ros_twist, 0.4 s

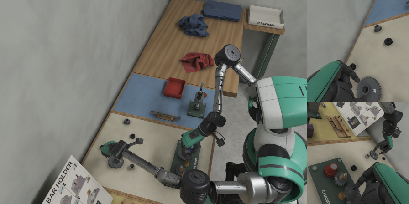R 372 56 99, 0 -1 -100, 87 49 -1, 7, tips 15 31 124, 15 61 125, 7 45 63, -10 43 56, -22 41 51. L 703 138 44, 0 0 -100, -72 70 0, 20, tips 15 -22 125, 15 -72 126, 6 -43 74, -10 -40 66, -22 -39 60. Base. Camera 374 826 1142, 16 -70 -70, -96 -26 4

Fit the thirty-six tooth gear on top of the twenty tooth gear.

right_twist: {linear: {x: 0.000, y: 0.000, z: -0.009}, angular: {x: 0.01, y: -0.01, z: -0.01}}
right_gripper: {position: 0.000}
right_thumb: {thumb_x: 0.000, thumb_y: 0.000, thumb_z: 0.000}
right_index: {index_x: 0.000, index_y: 0.000, index_z: 0.000}
right_middle: {middle_x: 0.000, middle_y: 0.000, middle_z: 0.000}
right_ring: {ring_x: 0.000, ring_y: 0.000, ring_z: 0.000}
right_little: {little_x: 0.000, little_y: 0.000, little_z: 0.000}
left_twist: {linear: {x: -0.001, y: -0.001, z: -0.009}, angular: {x: 0.00, y: 0.00, z: 0.01}}
left_gripper: {position: 0.020}
left_thumb: {thumb_x: 0.000, thumb_y: 0.000, thumb_z: 0.000}
left_index: {index_x: 0.000, index_y: 0.000, index_z: 0.000}
left_middle: {middle_x: 0.000, middle_y: 0.000, middle_z: 0.000}
left_ring: {ring_x: 0.000, ring_y: 0.000, ring_z: 0.000}
left_little: {little_x: 0.000, little_y: 0.000, little_z: 0.000}
cmd_vel: {linear: {x: 0.000, y: 0.000}, angular: {z: 0.000}}
